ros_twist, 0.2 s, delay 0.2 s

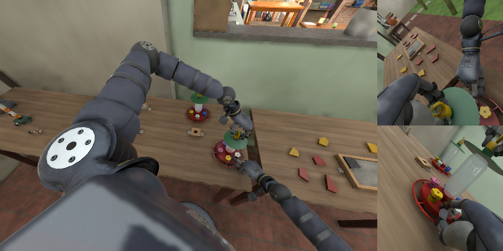R 470 -7 808, 15 27 -95, 46 83 31, 0, tips 33 78 94, 29 110 121, 5 40 64, -10 38 58, -22 37 54. L 513 94 996, 1 0 -100, -32 95 0, 17, tips 16 -30 124, 24 -62 125, 6 -61 125, -10 -42 56, -22 -42 51. Base. Head 41 52. Camera 104 49 1502, 47 41 -79, 66 -75 0

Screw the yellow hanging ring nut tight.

right_twist: {linear: {x: 0.000, y: 0.000, z: 0.000}, angular: {x: 0.00, y: 0.00, z: 0.00}}
right_gripper: {position: 0.000}
right_thumb: {thumb_x: 0.000, thumb_y: 0.000, thumb_z: 0.000}
right_index: {index_x: 0.000, index_y: 0.000, index_z: 0.000}
right_middle: {middle_x: 0.000, middle_y: 0.000, middle_z: 0.000}
right_ring: {ring_x: 0.000, ring_y: 0.000, ring_z: 0.000}
right_little: {little_x: 0.000, little_y: 0.000, little_z: 0.000}
left_twist: {linear: {x: 0.002, y: 0.004, z: -0.002}, angular: {x: 0.03, y: 0.02, z: -1.69}}
left_gripper: {position: 0.002}
left_thumb: {thumb_x: 0.000, thumb_y: 0.000, thumb_z: 0.000}
left_index: {index_x: 0.000, index_y: 0.000, index_z: 0.000}
left_middle: {middle_x: 0.000, middle_y: 0.000, middle_z: 0.000}
left_ring: {ring_x: 0.000, ring_y: 0.000, ring_z: 0.000}
left_little: {little_x: 0.000, little_y: 0.000, little_z: 0.000}
cmd_vel: {linear: {x: 0.000, y: 0.000}, angular: {z: 0.00}}
head: {pan: 0.00, tilt: 0.00}
